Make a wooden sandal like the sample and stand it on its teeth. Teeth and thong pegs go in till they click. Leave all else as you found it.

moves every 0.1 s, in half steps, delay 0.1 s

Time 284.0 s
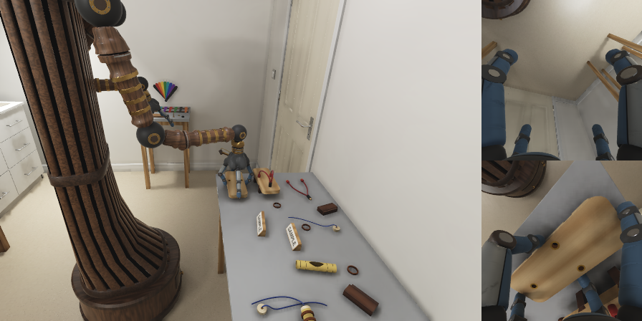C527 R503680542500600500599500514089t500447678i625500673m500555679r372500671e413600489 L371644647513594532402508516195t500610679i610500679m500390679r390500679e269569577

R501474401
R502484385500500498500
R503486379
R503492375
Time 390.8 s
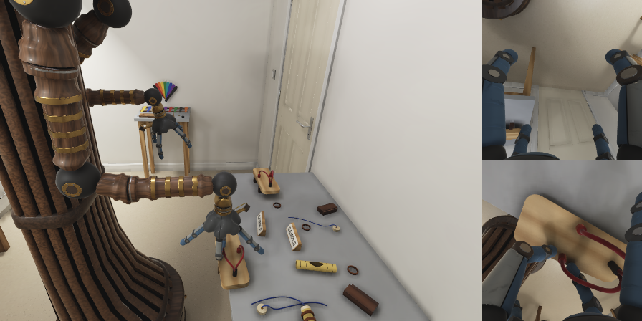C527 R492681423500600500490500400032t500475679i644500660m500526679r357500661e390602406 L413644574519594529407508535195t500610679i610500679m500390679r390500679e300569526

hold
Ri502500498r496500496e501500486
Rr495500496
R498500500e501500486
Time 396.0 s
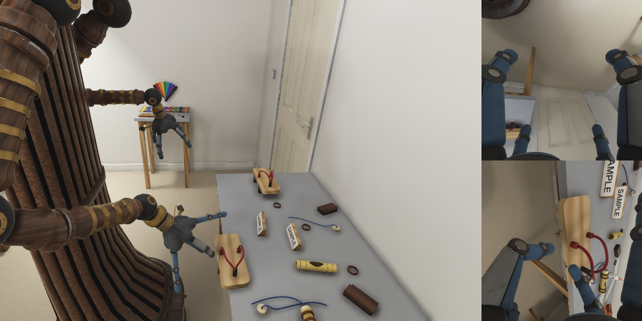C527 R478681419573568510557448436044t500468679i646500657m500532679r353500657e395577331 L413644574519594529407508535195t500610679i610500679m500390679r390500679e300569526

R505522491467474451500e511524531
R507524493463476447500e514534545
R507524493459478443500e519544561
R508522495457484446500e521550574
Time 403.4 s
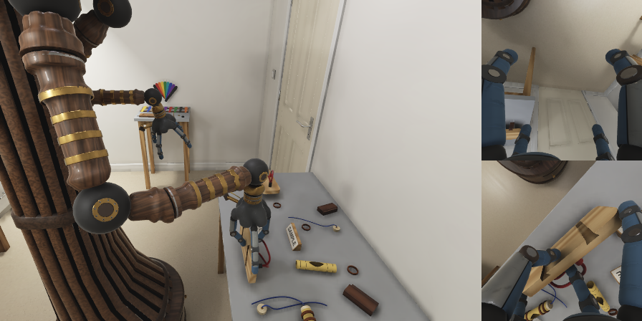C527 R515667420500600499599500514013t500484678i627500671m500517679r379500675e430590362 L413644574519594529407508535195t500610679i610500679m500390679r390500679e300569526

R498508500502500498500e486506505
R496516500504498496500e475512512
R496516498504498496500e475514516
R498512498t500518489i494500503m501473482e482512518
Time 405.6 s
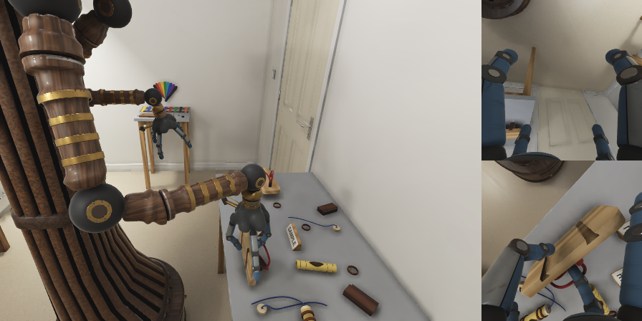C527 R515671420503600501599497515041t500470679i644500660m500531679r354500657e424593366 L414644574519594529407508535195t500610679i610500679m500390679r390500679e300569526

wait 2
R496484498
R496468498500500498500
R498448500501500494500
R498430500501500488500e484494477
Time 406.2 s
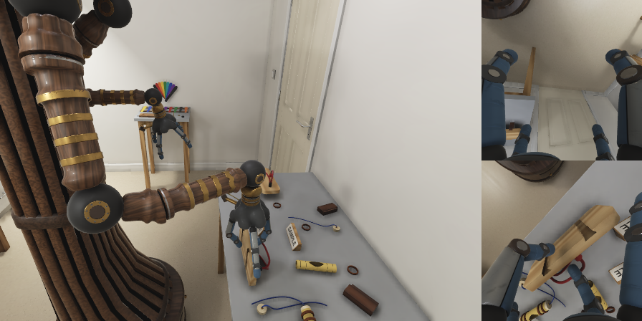C527 R515664420505600502599495515041t500470679i644500660m500531679r354500657e423593364 L414644574519594529407508535195t500610679i610500679m500390679r390500679e300569526

R496426498502500476500e472486452
R494434499503500466500e455484442
R494450499503500470500e454488456
R494468501504500480500e467490471
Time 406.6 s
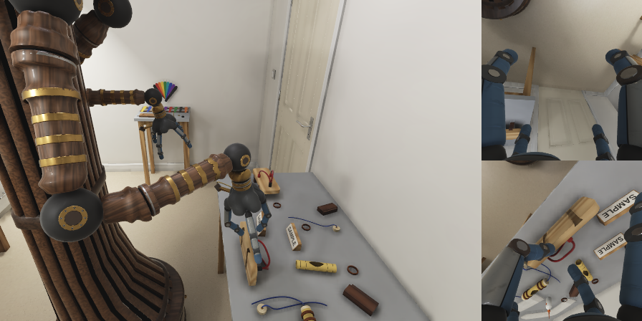C527 R515650419526596503595474514041t500470679i644500659m500531679r354500657e415590354 L413644574519594529407508535195t500610679i610500679m500390679r390500679e300569526

R496486502503500490500
R498496502
hold
hold
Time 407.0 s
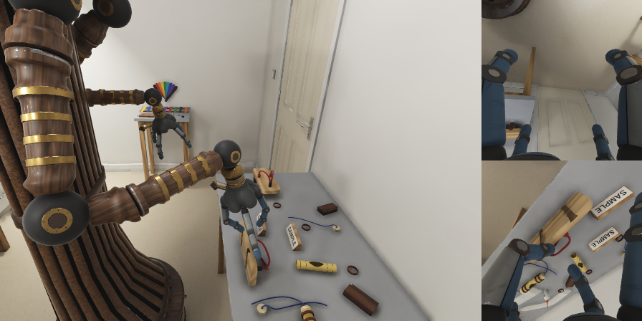C527 R515648420531595505594469514041t500470679i644500659m500531679r354500657e413589352 L414644574519594529407508535195t500610679i610500679m500390679r390500679e300569526

hold
hold
B500497502
B501490508
B503480517
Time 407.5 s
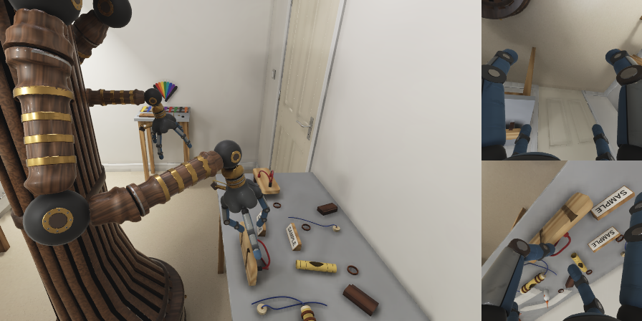C527 R516648420530595505594469514041t500470679i644500659m500531679r354500657e414589351 L413644573519594529406508534195t500610679i610500679m500390679r390500679e300569524

B504469525
R501502492500500500500 B505459532
B506451538
B508446544
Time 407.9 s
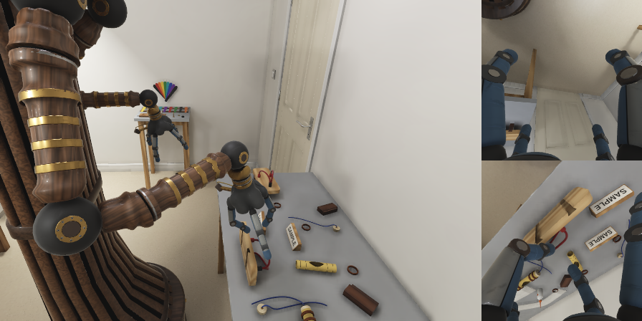C527 R523648418530595507592469522041t500470679i644500659m500531679r354500657e429589339 L408644562516594530404508527195t500610679i610500679m500390679r390500679e299569500

B509443547
B509442548
B508442547
B508444546
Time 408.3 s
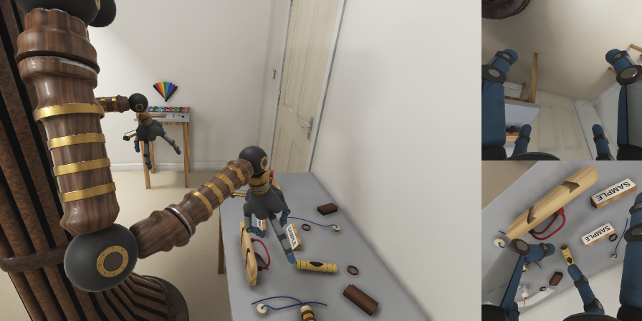C527 R536648415529595511588469536041t500470679i644500659m500531679r354500657e455589324 L401644542512594532401508512195t500610679i610500679m500390679r390500679e303569465

B508448542
B506454537
B505462531
B504472524
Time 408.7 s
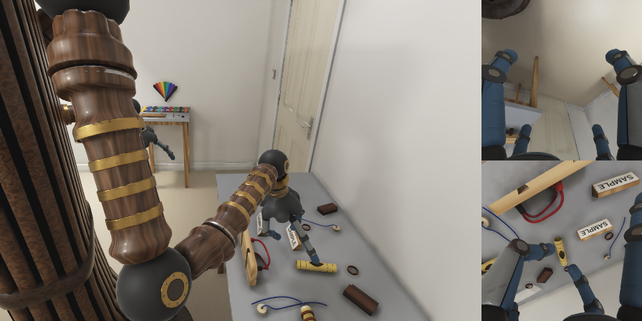C527 R547648415527595515583469546041t500470679i644500659m500531679r354500657e477589315 L398643523507594534400508500195t500610679i610500679m500390679r390500679e309569437

B502482515
hold
hold
hold
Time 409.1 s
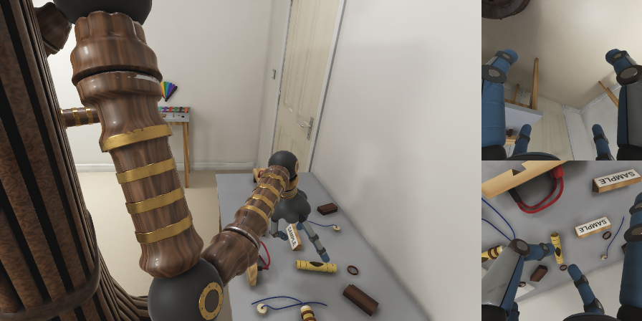C527 R550648415526595516581469549041t500470679i644500659m500531679r354500657e482590314 L397643518506594534400508496195t500610679i610500679m500390679r390500679e311569431

hold
hold
hold
hold
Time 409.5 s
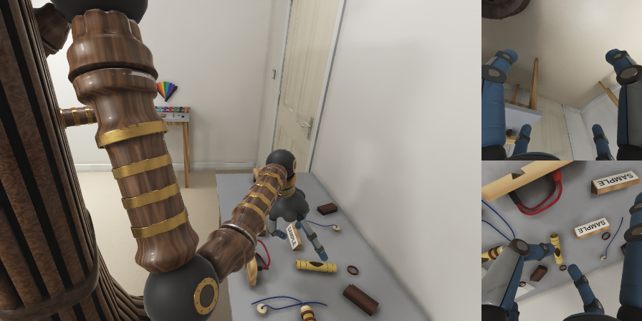C527 R550648416527595516581469549041t500470679i644500659m500531679r354500657e482589314 L396644519506594534400508496195t500610679i610500679m500390679r390500679e311569431

hold
hold
hold
Re492504505
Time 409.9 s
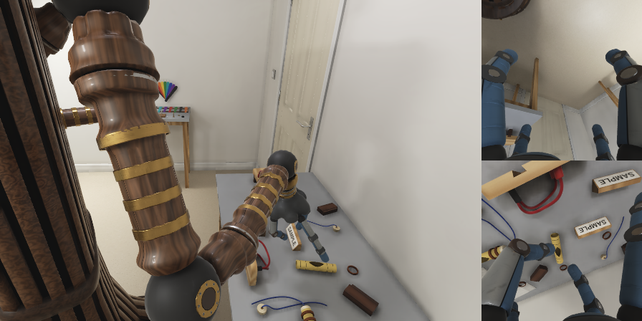C527 R550648415526595516581469549041t500470679i644500659m500531679r354500657e482589314 L397644518506594534400508496195t500610679i610500679m500390679r390500679e311569431

Re475514516
Re462522525
Re460522528
Re462520529
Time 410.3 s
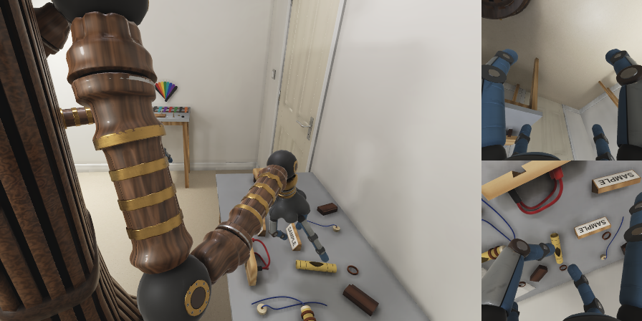C527 R550648416526595516581469549041t500470679i644500659m500531679r354500657e475593318 L397644518506594534400508496195t500610679i610500679m500390679r390500679e311569431

Re462518529
Re465516531
Re467516531
Re468514529
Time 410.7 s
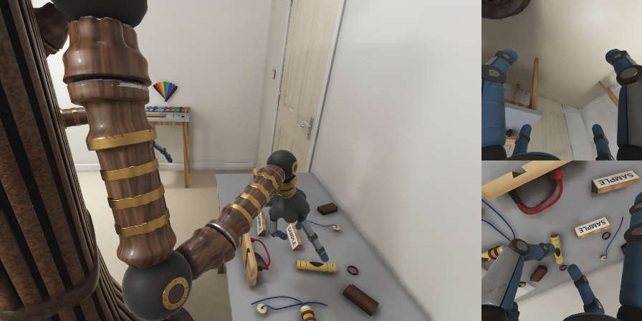C527 R550648416526595516581469549041t500470679i644500659m500531679r354500657e467597325 L397644518506594534400508496195t500610679i610500679m500390679r390500679e311569431

Re470512529
Re472510529
Re476510526
Re478510526
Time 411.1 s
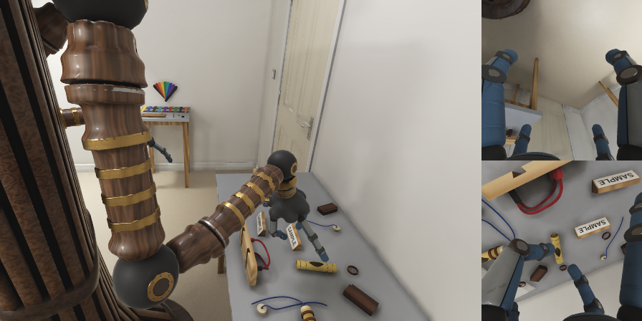C527 R550648416526595516581469549041t500470679i644500659m500531679r354500657e461599330 L397644518506594534400508496195t500610679i610500679m500390679r390500679e311569431

Re478508526
Re480506524
Re482506522
Re484504520
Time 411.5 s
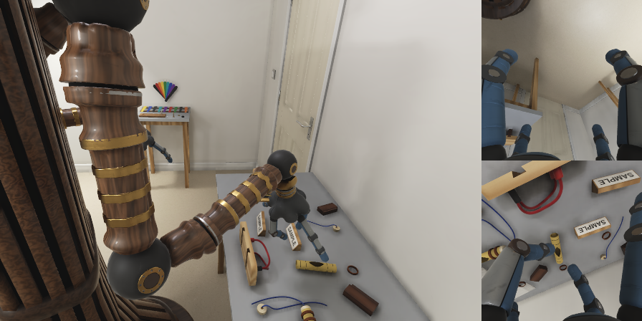C527 R550648416527595516581469549041t500470679i644500659m500531679r354500657e456601335 L397644518506594534400508496195t500610679i610500679m500390679r390500679e311569431

Re486504519
Re488504519
Re487504517
Re487502517
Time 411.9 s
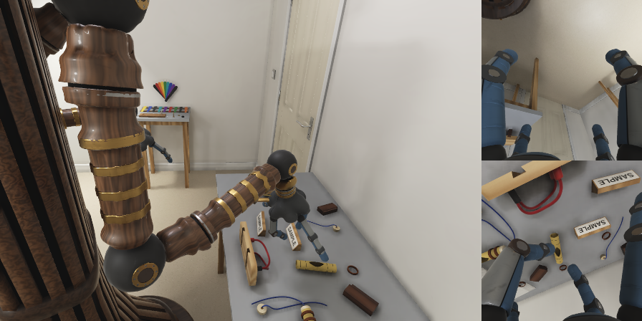C527 R550648416527595516581469549041t500470679i644500659m500531679r354500657e453602339 L397644518506594534400508496195t500610679i610500679m500390679r390500679e311569431

hold
Re491502515
hold
Re489502515
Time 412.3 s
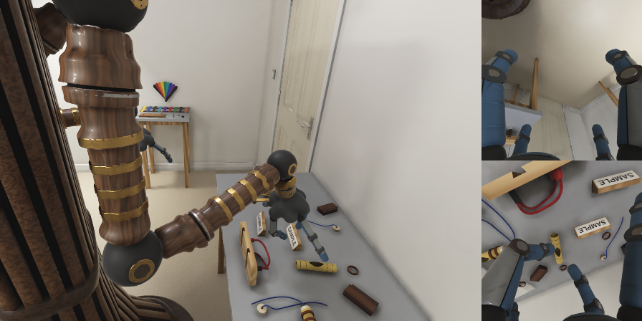C527 R550648416526595516581469549041t500470679i644500659m500531679r354500657e451602342 L397644518506594534400508496195t500610679i610500679m500390679r390500679e311569431

hold
Re491502515
R500498500
R507498493t500495500m500505500e493502517
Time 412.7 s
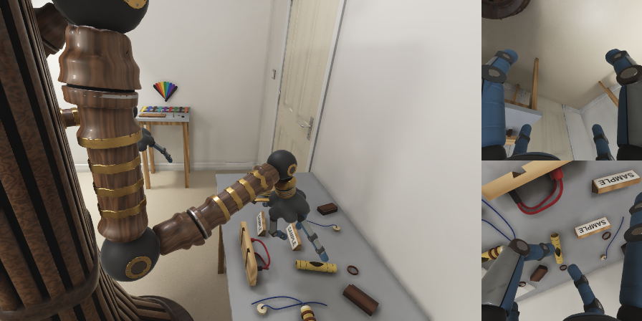C527 R550648416526595516581469549041t500470679i644500659m500531679r354500657e449602345 L397644518506594534400508496195t500610679i610500679m500390679r390500679e311569431

R520500482498498498500t500490500m500510500e498502518
R543502464496496496500
R570502448494494497500
R588502434491494495500
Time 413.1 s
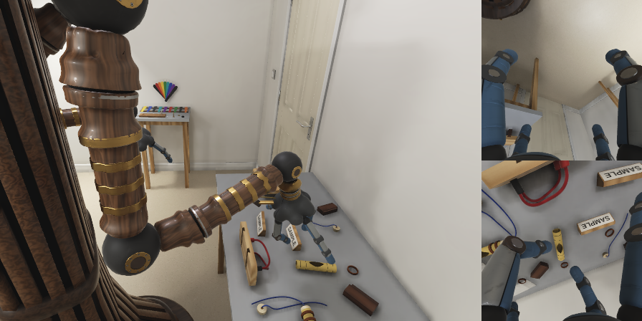C527 R557648410528595514580469552059t500460679i644500659m500539679r354500657e451603350 L396644519506594534400508496195t500610679i610500679m500390679r390500679e311569431

R596504425491492495500
R598504423491492493500
R596504423489494493500
R594506425490494495500
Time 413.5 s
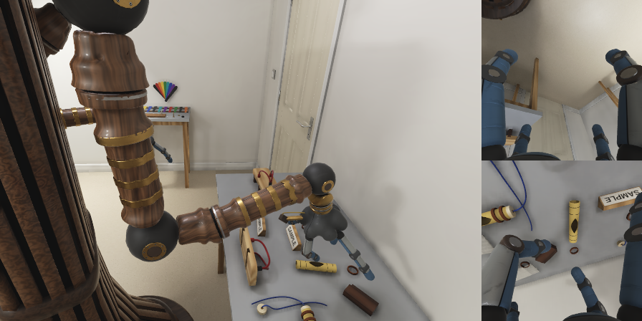C527 R579649394530595510575470559061t500460679i644500659m500540679r354500657e461602360 L397644518506594534400508496195t500610679i610500679m500390679r390500679e311569431

R592508431490494497500
R585522444490494503500
R573544465491496515500
R557558485492500525500
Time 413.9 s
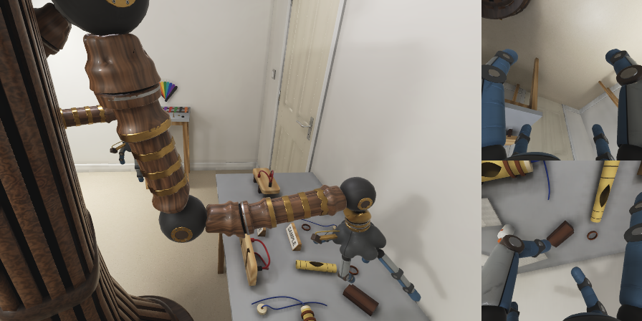C527 R598654381527596506572476565061t500460679i644500659m500540679r354500657e479597373 L397644518506594534400508496195t500610679i610500679m500390679r390500679e311569431

R544560500493500529500
R535556505493500529500
R525544506494500523500
R516532503495502516500
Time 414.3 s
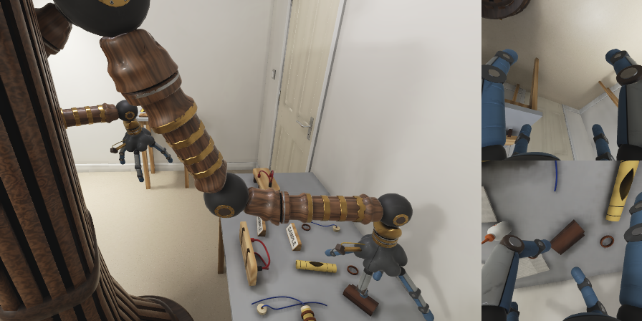C527 R607668380506600501575495566061t500460679i644500659m500540679r354500657e502587381 L397644519506594534400508496195t500610679i610500679m500390679r390500679e311569431

R508516501
hold
hold
R498498500500498500500
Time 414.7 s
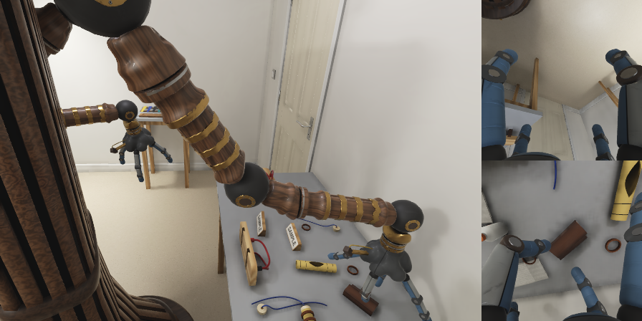C527 R609671380500600500576500565061t500460679i644500659m500540679r354500657e506584382 L397644518506594534400508496195t500610679i610500679m500390679r390500679e310568430

hold
R500502498502500502500t500502499i502500498m500497499r501500501
R503512494504500504500t500503499i500499500r504500504
R507524489507500505500t500501500i502500498m500498500r500500501
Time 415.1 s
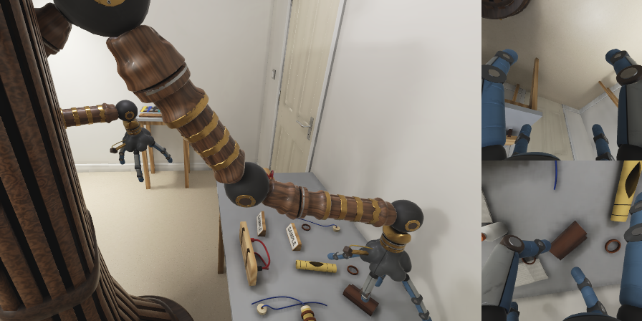C527 R609672380499600501575500566059t500461679i644500660m500539678r354500658e508583381 L397644518506594534400508496195t500610679i610500679m500390679r390500679e311569431

R511540485509500507500t500501500i501500499m500498500r503500502
R511546485509500507500t500499501i504500497m500501501r499500499
R505546490i504500496r497500497
R502538496502500500500i503500497r495500496
